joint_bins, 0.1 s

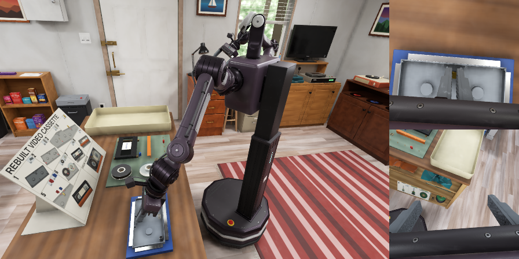R joints 129 68 -65 146 -65 32 -63, 324 -47 388, 40 59 -71, 92 -28 29, 110. L joints 38 125 -127 76 19 25 -48, -12 818 43, 26 35 -90, 80 -60 0, 7. Torso joints 729. Base. Camera -420 1036 642, 56 -66 -50, -75 -66 4

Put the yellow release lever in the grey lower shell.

128 128 128 128 128 128 128 255 129 127 127 127 128 128 128 0 128 128 128 128
